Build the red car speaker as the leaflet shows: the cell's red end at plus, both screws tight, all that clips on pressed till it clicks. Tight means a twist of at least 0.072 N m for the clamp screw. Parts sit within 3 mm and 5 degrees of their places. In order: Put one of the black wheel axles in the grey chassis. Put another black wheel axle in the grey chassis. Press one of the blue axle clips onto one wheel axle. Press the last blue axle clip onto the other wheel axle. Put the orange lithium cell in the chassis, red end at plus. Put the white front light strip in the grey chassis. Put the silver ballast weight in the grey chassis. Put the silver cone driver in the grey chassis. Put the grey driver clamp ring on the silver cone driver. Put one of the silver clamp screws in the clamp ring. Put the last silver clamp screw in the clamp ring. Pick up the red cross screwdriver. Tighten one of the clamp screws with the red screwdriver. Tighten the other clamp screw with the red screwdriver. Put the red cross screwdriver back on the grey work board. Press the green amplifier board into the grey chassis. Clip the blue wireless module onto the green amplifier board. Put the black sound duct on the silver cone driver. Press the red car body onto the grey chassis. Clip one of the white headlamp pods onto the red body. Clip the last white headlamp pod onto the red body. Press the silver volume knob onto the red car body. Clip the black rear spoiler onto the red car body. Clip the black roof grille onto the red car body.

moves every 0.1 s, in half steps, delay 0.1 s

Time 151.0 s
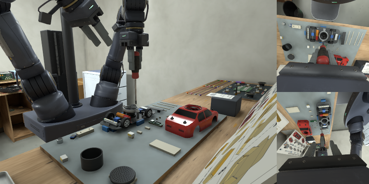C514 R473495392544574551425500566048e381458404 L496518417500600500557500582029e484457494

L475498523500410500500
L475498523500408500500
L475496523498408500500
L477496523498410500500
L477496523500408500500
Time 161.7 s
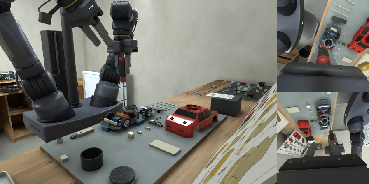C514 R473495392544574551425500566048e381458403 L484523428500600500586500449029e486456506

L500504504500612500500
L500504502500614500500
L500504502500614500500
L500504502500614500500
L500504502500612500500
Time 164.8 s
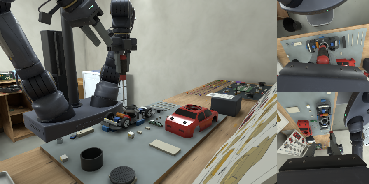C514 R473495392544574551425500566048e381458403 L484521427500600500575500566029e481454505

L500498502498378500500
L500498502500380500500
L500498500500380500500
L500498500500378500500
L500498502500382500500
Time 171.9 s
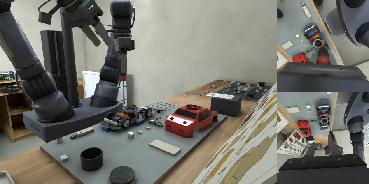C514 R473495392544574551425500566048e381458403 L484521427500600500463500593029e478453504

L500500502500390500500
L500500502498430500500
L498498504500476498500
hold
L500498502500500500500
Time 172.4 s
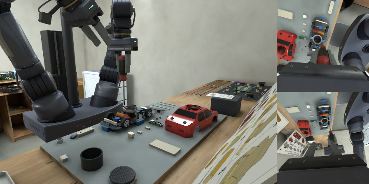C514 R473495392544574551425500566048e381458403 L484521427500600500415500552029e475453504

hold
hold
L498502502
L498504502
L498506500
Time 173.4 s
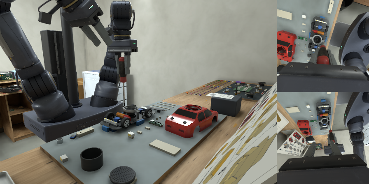C514 R473495392544574550425500566048e381458403 L484523427501600501418500557029e475453504

L500506500498608502500
L498504500498612500500
L498504502498612500500
L498504502498614500500
L498504502498614500500
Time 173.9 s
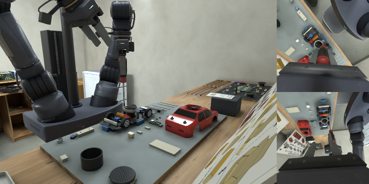C514 R473495392544574551425500566048e381458403 L484523427500600500503500600029e479454504

L498504502498612500500
L498504502498614500500
L498504502498612500500
L498506502498612500500
L500506502498614500500
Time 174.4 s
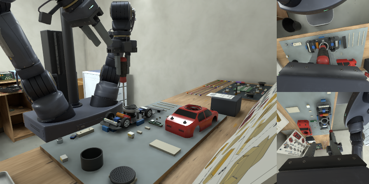C514 R473495392544574551425500566048e381458403 L484523427500600500588500548029e483455504

L500506504498614500500
L500506504500612500500
L500506502500612500500
L500506502500614500500
L500506502498612500500
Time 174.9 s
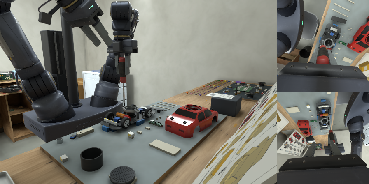C514 R473495392544574551425500566048e381458403 L484523427500600501586500449029e487456505

L500506502498612500500
L500506502498612500500
L502506500500614500500
L500506500500614500500
L500506500498612500500
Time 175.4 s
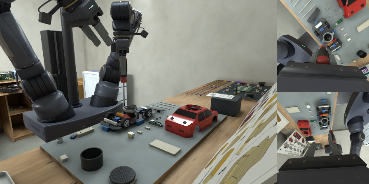C514 R473495392544574550425500566048e381458403 L484523427500600501499501400029e491458505

L500506500498612500500
L502506500498606502500
L502506500498568502500
L500506500498524500500
hold
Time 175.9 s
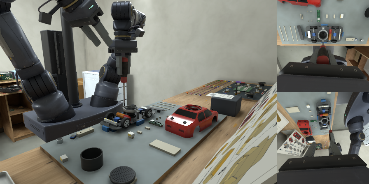C514 R473495392544574550425500566048e381458403 L485523427500600501427500432029e496460504

hold
L500502500498494500500
L500498500498488500500
L500492502498486500500
L500486502498480500500
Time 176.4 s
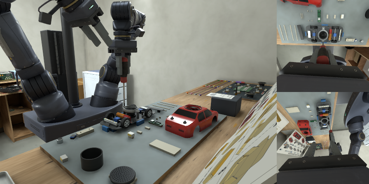C514 R473495392544574551425500566048e381458403 L485523427500600501430501428029e495460504

L498488502498444500500
L496496504500404500500
L498500504500384500500
L498500502500380500500
L498498502500382500500
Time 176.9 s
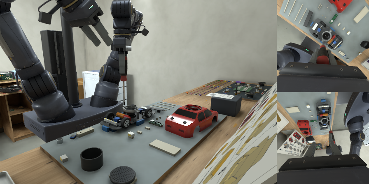C514 R473495392544574551425500566048e381458403 L484522427500600500497500400029e492458505

L498498502500382500500
L498498502500382500500
L498498502502384500500
L498498502500384500500
L498498500500380500500
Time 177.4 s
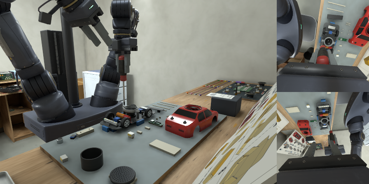C514 R473495392544574551425500566048e381458403 L484522427500600500588500452029e487456505

L498498500500380500500
L498500502500382500500
L498500502500380500500
L498498500500380500500
L500498500500380500500
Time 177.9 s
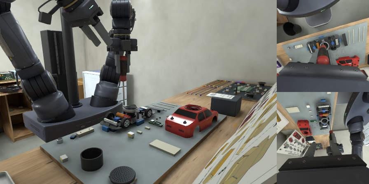C514 R473495392544574551425500566048e381458403 L484522427500600500582500557029e483455505

L500498500500382500500
L500498502498380500500
L500498502498382500500
L500498502500380500500
L500498502500380500500
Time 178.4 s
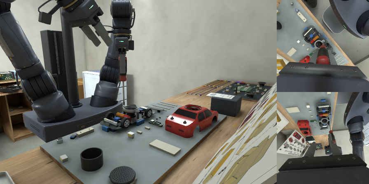C514 R473495392544574551425500566048e381458403 L484522427500600500485500599029e479453505

L502498502500380500500
L500498504500390500500
L500498502500428500500
hold
hold
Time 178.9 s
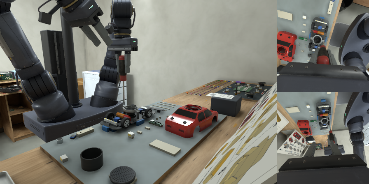C514 R473495392544574551425500566048e381458403 L484522427500600500415500552029e475453504

L498500504500500500500
hold
hold
L500500502
L500502502
L500506504
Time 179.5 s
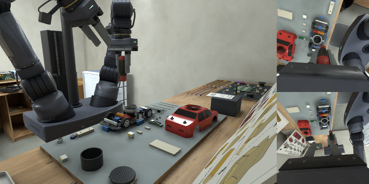C514 R473495392544574551425500566048e381458403 L484522427500600500415500552029e475453504

L498508504
L498506502
L498504502500506500500
L498506502500546500500
L498506502500588500500
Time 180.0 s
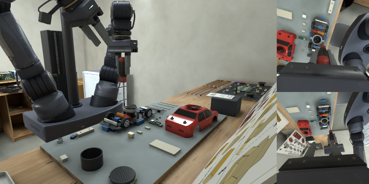C514 R473495392544574550425500566048e381458403 L484523427500600500415500553029e475453504

L498506502500610502500
L498504502500612502500
L496504502500614500500
L496504502500614500500
L498504502500614502500
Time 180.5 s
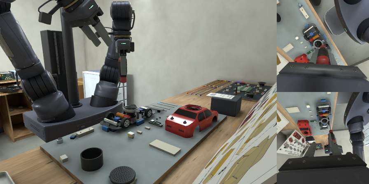C514 R473495392544574551425500566048e381458403 L484523427501600500492500600029e479453504

L498504502500614502500
L498504504500614502500
L498504504500610500500
L498504504500614500500
L498504504500612500500
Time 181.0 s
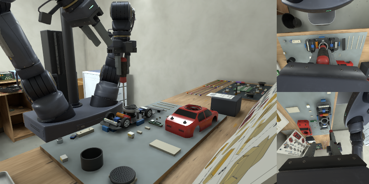C514 R473495392544574550425500566048e381458403 L484523427500600500582500557029e483455505

L500504504500614502500
L500504504500612502500
L500504502500614500500
L500504502500614500500
L502504502500614500500
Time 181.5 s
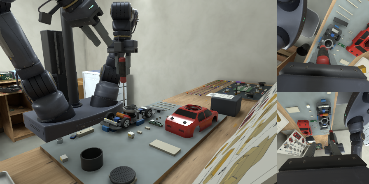C514 R473495392544574550425500566048e381458403 L484523428500600500591500459029e487456505

L502506502500614500500
L500506502500612500500
L500506502500612500500
L502506502500612500500
L502506502500614500500
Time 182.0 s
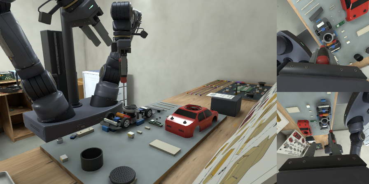C514 R473495392544574550425500566048e381458403 L484523427500600500511500401029e491458505

L500506500500614500500
L500506500500604500500
L500506500498568500500
L500506502498526500500
hold
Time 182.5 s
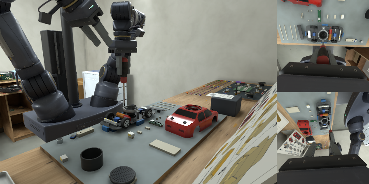C514 R473495392544574550425500566048e381458403 L485523427500600501428500430029e496460504

hold
L500502502500494500500
L500498502500488500500
L500494502500486500500
L498488502498480500500
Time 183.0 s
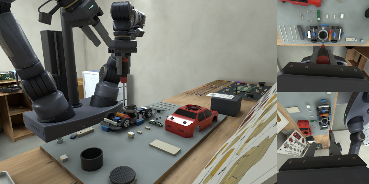C514 R473495392544574551425500566048e381458403 L485523427500600501430500429029e495460504

L498490504498444498500
L498494504500404500500
L498498502500386500500
L498498502500382500500
L496498504500380500500
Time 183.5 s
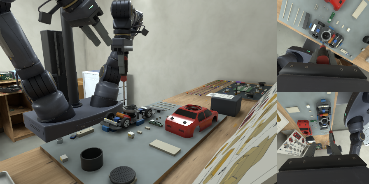C514 R473495392544574551425500566048e381458403 L485522427500600500484500401029e492458505

L498498504500382500500
L498498502500380500500
L498498500500382500500
L498498500500382500500
L500498500500380500500
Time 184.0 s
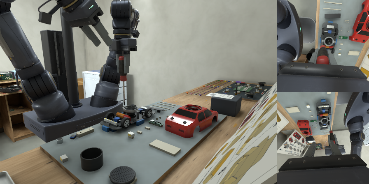C514 R473495392544574551425500566048e381458403 L484522428500600500582500443029e487456506

L500498502500382500500
L498498502500380500500
L498500500500380500500
L498498500500380500500
L498498500500382500500
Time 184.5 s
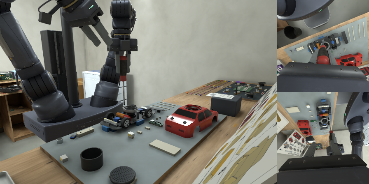C514 R473495392544574551425500566048e381458403 L484522427500600500587500549029e483455505

L500498502498382500500
L500498502498382500500
L500498502500382500500
L500498500500380500500
L502500502500380500500
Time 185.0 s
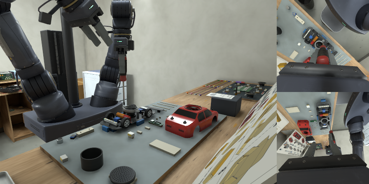C514 R473495392544574551425500566048e381458403 L484522427500600500496500600029e479453505

L502498502500382500500
L500498502500388500500
L500498502500430500500
hold
L500498504500496500500
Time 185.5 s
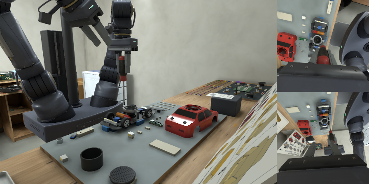C514 R473495392544574551425500566048e381458403 L484522427500600500416500554029e475453504

hold
hold
L498500502
hold
L498502502
L498504502
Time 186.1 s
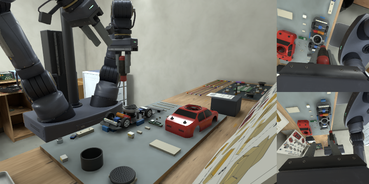C514 R473495392544574551425500566048e381458403 L484522427500600500415500552029e475453504

L498506502
L498508504
L500506504
L498506502500506500500
L498506502500538500500
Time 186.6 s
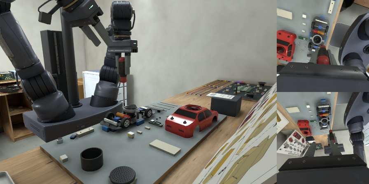C514 R473495392544574550425500566048e381458403 L484523427500600500415500553029e475453504

L498506502500572500500
L498506504500590502500
L496504502500594502500
L496506502500596500500
L496506502500592500500
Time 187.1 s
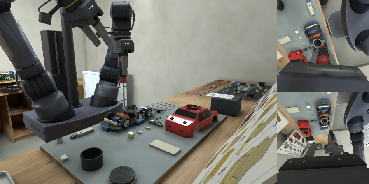C514 R473495392544574551425500566048e381458403 L484523427501600500469500595029e477453505

L498506504500570502500
L498504502500552502500
L498504502500540502500
L498504502500538502500
L498504502500538502500
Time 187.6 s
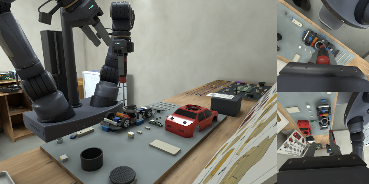C514 R473495392544574551425500566048e381458403 L484523427500600500524500597029e480454505

L498504502500538500500
L498504502500538500500
L498504504500538502500
L498506504500536502500
L498506504500538500500
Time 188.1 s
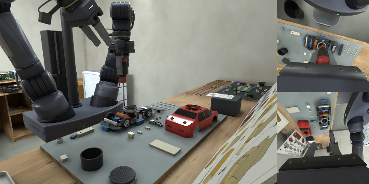C514 R473495392544574551425500566048e381458403 L484523427500600500555500583029e481454505

L498506502500538500500
L498506502502538502500
L498506500502538502500
L498506502500538500500
L498506502500530500500
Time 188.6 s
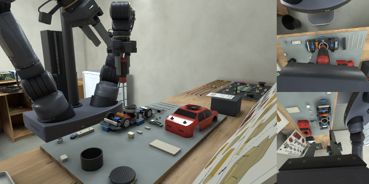C514 R473495392544574551425500566048e381458403 L484523427500600500580499560029e482454505

L498506502500520502500
L500498502500500500500
hold
hold
hold
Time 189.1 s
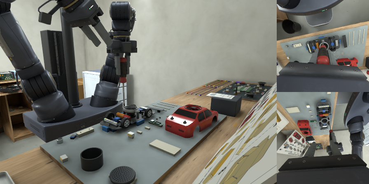C514 R473495392544574551425500566048e381458403 L484523427500600500585499553029e483455505

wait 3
L500494502
L500492502
L500492504
L500492502
hold
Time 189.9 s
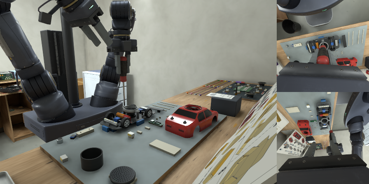C514 R473495392544574551425500566048e381458403 L484522427501600500585499553029e483455505

L498496502
hold
hold
hold
L500478500
L502458498500498500500
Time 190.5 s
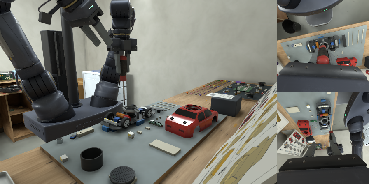C514 R473495392544574551425500566048e381458403 L484522427501600500585499553029e483455505

L508456494498486500500
L516464489498474502500
L519480485492472508500
L519496483483476517500
L517510479466484534500
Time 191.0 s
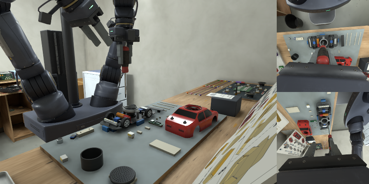C514 R473495392544574551425500566048e381458403 L487513424498600497576503565029e483455504

R500500506500500500505 L517518473450490548500
R509512516 L517520471444492551500
R517526527 L517516471446492549500
R526538539 L513510479458494538500
R532546543500500500505 L509508486471496527500
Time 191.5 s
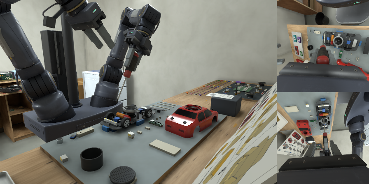C514 R475498395544574551425499566048e381458403 L491517417462582458556557560029e489456515

R530540537500500500497 L504504494485498515500
R521526525
R509512514
R500504506500500500507
hold
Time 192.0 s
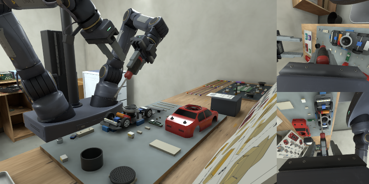C514 R482507403544574551425499566050e383459402 L493518415453570447546571553029e491457516

hold
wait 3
R509514512
R519532523
R528546533
R530550539
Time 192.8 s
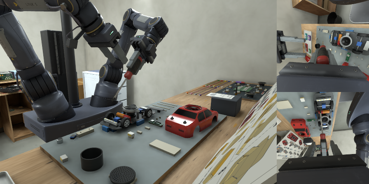C514 R484510405544574551425499566050e385459401 L493518415453570447546571553029e491457516

R528546537
R521536529
R515526521
R511520516
R504512508
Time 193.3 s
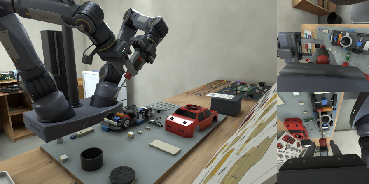C514 R491522413544574551425499566050e390461397 L493518415453570447546571553029e491457516

R500504504
hold
hold
R500498502500500500460
R500498502500500500460
R498498500498500500460
